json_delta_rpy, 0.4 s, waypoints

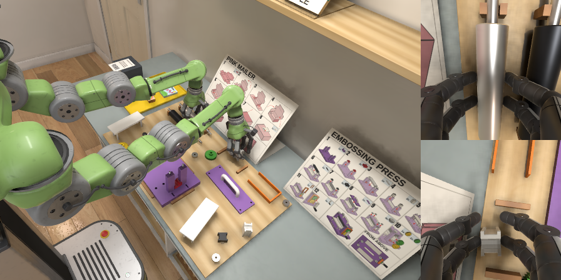R 715 -184 59, 6 -37 -93, -99 -17 0, 24, tips 18 -20 146, 18 20 147, -18 20 146, -18 -21 147. L 689 113 39, 0 0 -100, -100 0 0, 33, tips 18 24 147, 18 -25 147, -18 -25 147, -18 24 147. Base. Camera 119 -595 895, 47 48 -74, 78 -63 9

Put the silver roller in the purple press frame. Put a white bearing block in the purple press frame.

{"right": {"position": {"x": 0.4, "y": -0.1, "z": 16.5}, "grip": 0.12, "thumb": {"thumb_x": 0.0, "thumb_y": 2.1, "thumb_z": 0.0}, "index": {"index_x": 0.0, "index_y": -1.9, "index_z": -0.8}, "middle": {"middle_x": 0.0, "middle_y": -2.1, "middle_z": 0.0}, "ring": {"ring_x": 0.0, "ring_y": 2.6, "ring_z": -0.5}}, "left": {"position": {"x": 0.8, "y": 0.2, "z": 2.0}, "grip": 0.11, "thumb": {"thumb_x": 0.0, "thumb_y": -32.8, "thumb_z": -17.0}, "index": {"index_x": 0.0, "index_y": 45.2, "index_z": -24.7}, "middle": {"middle_x": 0.0, "middle_y": 44.3, "middle_z": -24.8}, "ring": {"ring_x": 0.0, "ring_y": -43.1, "ring_z": -24.0}}, "base": {"forward": 0.0, "left": 0.1, "turn_left": 0.0}}
